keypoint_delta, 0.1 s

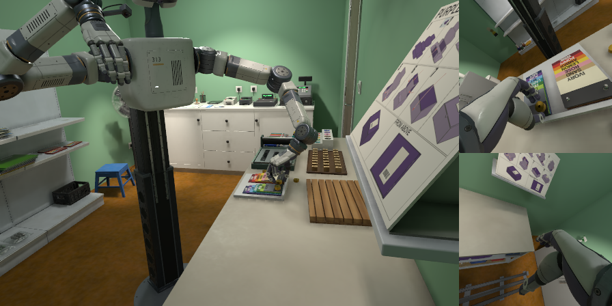R -282 35 776, 0 100 0, 64 0 -77, 96, tips 15 -12 123, 21 106 124, 4 106 125, -13 107 122, -28 104 102. L 187 495 1202, 0 100 1, 100 0 -5, 29, tips 16 -24 124, 23 -69 125, 6 -69 125, -10 -41 61, -21 -40 55. Base. Camera 559, -1 29 96, 100 5 0

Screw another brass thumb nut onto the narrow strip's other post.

R500500500 L501500501494500524505500474t500500500i500500500m500499500r500501505l500501502 B500500500
